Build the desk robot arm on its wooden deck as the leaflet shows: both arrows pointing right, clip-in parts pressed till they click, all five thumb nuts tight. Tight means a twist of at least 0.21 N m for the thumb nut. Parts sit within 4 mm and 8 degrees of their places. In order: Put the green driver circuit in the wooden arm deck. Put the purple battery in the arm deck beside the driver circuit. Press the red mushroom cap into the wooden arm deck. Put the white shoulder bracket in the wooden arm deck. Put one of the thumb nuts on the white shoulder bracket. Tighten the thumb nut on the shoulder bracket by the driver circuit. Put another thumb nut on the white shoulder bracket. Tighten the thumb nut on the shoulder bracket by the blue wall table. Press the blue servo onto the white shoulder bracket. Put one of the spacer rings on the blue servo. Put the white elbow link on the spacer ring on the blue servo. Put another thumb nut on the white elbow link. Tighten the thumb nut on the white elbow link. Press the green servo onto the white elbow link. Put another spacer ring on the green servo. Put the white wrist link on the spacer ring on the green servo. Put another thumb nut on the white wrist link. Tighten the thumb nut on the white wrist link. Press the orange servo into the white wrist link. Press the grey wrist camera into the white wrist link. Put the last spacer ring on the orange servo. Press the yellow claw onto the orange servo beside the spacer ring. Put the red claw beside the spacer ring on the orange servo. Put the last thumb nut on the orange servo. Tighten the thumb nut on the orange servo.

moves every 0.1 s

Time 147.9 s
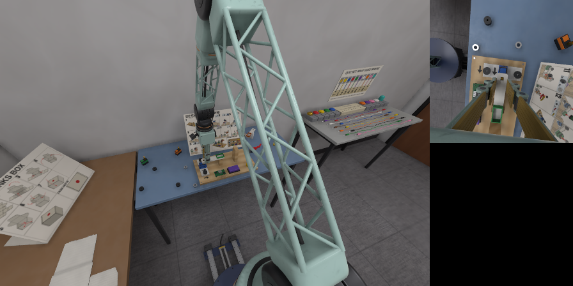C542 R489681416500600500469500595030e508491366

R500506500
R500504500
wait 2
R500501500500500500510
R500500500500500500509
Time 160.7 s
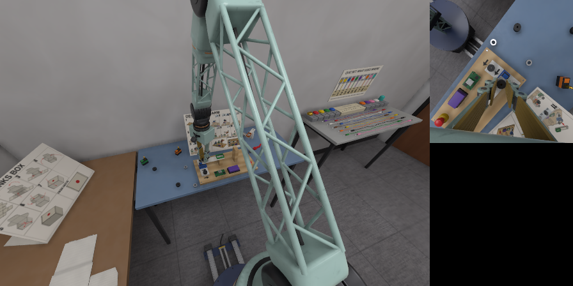C542 R485679415500600500429500570026e506489364

R500502500500543500500
R501502500500542500500
R500502500500542500500
R500502500500542500500
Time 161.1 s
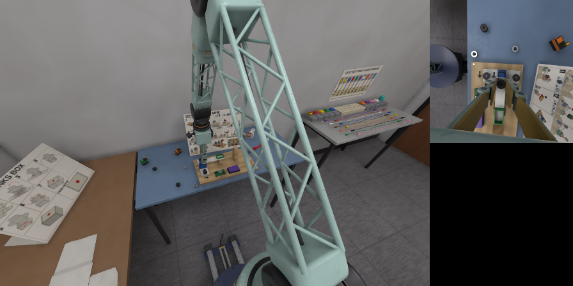C542 R485679415500600500483500599026e505489364

R500502500500542500500
R500502500500542500500
R500502500500543500500
R500502500500542500500
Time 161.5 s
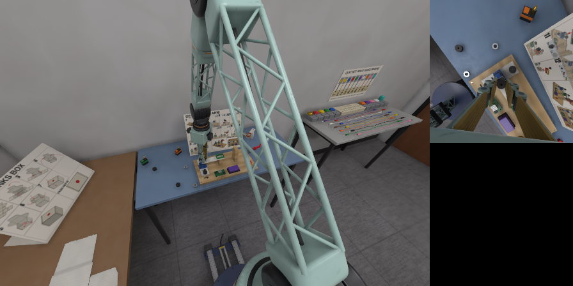C542 R485679415500600500544500590026e505489364

R500502500500542500500
R500502500500542500500
R500502500500533500510
R500502500500516500500
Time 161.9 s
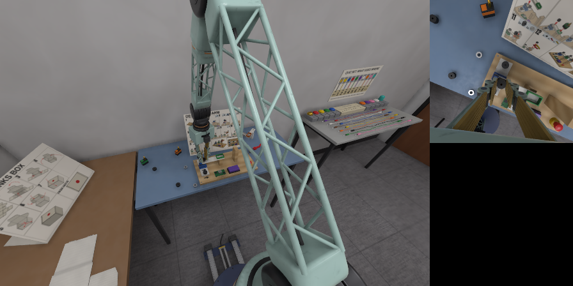C542 R485679415500600500583500556026e505490364

R500502500500504500500
hold
hold
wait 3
R500500500500483500500
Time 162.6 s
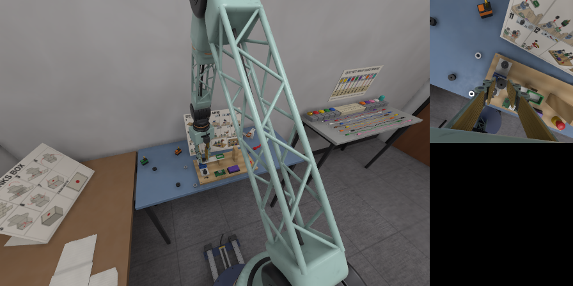C542 R485679415500600500583500555036e505490364

R500499500500467500500
R500499500500460500500
R501499500500460500500
R501499500500460500500
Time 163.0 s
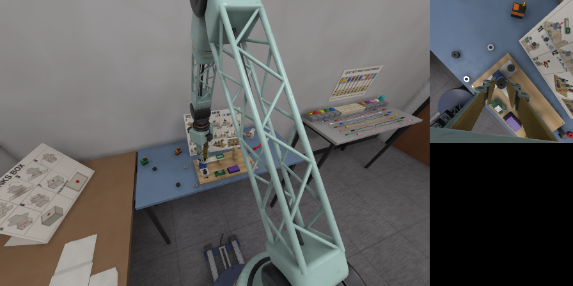C542 R485679415500600500543500590036e505490364

R500499500500460500500
R500500500500459500500
R500501500500459500500
R500500500500460500500
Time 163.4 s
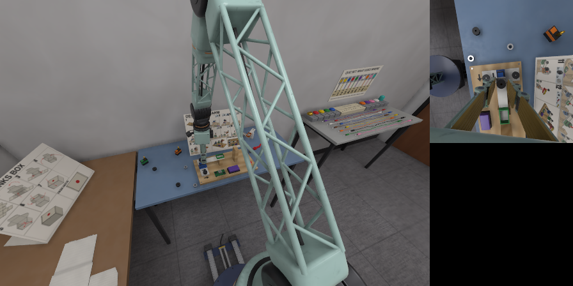C542 R485679415500600500484500599036e506489364

R500500500500460500500
R500500500500460500500
R500500500500460500500
R500500500500460500500
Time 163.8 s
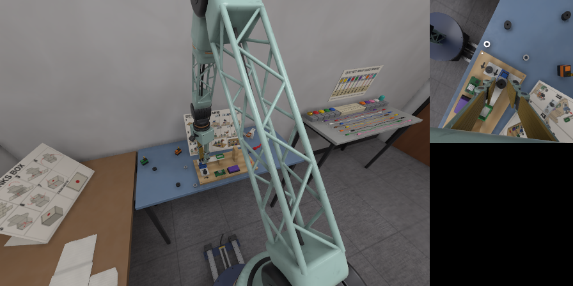C542 R485679415500600500431500572036e506489364

R500500500500460500500
R500500500500460500500
R500500500500460500500
R500500500500460499500
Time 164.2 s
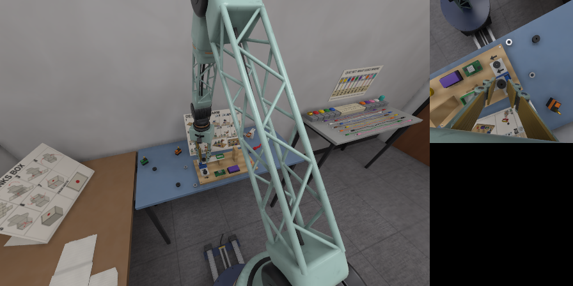C542 R485679415499600500402499520036e506489364

R500500500500460499500
R500500500500460500500
R500500500500460500500
R500500500500460500500
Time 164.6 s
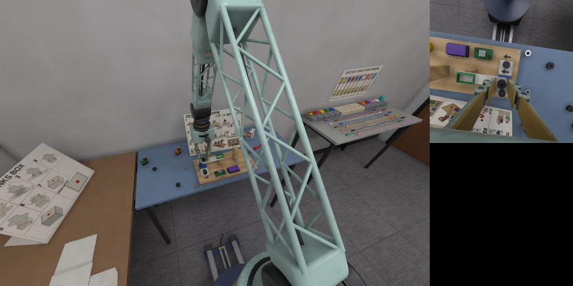C542 R485679415500600500408500461036e505489364

R500500500500460500500
R500500500500460500500
R500500500500460500500
R500500500500460500500
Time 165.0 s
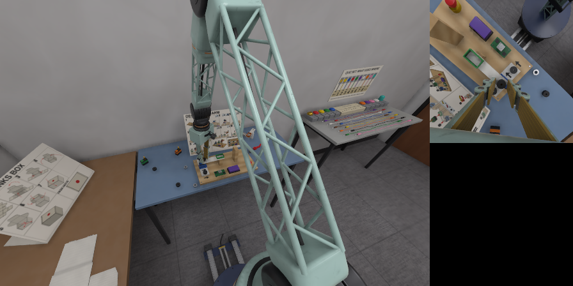C542 R485679415500600500446500416036e506489364

R500500500500460500500
R500500500500460500500
R500500500500460500500
R500500500500460500500
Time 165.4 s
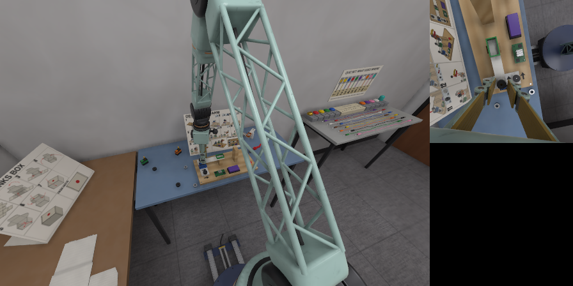C542 R485678415500600500504500400036e506489364

R500500500500460500500
R500500500500460500500
R500500500500460500500
R500500500500460500500
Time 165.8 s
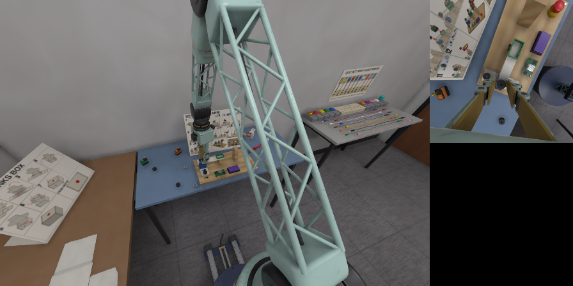C542 R485678415500600500560500420036e506489364

R500500500500460500500
R500500500500460500500
R500500500500460500500
R500500500500460500500
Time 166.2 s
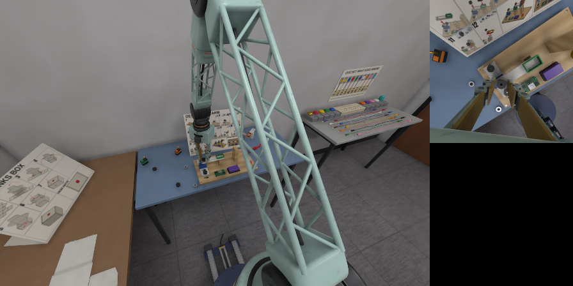C542 R485678415500600500595500468036e505489364

R500500500500460500500
R500500500500463500464
R500500500500477500500
R500500500500492500500
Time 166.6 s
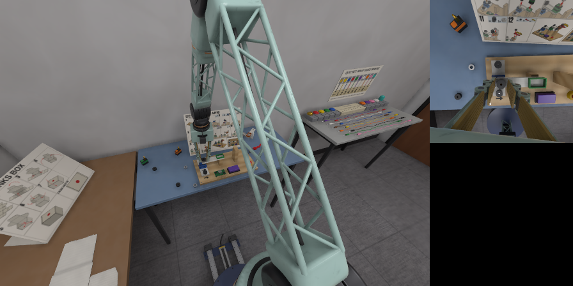C542 R485678415500600500599500517033e505489364

hold
hold
hold
hold
hold
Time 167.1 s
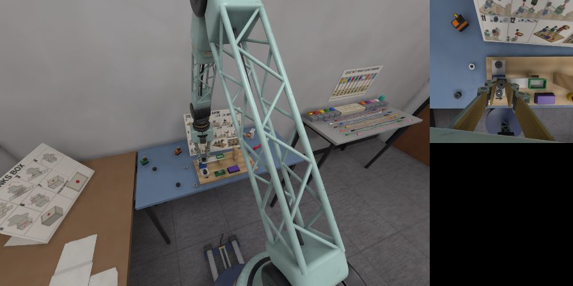C542 R485678415500600500598500518026e505489364

R500500500500516500500
R500500500500533500500
R500500500500540500500
R500500500500540500500
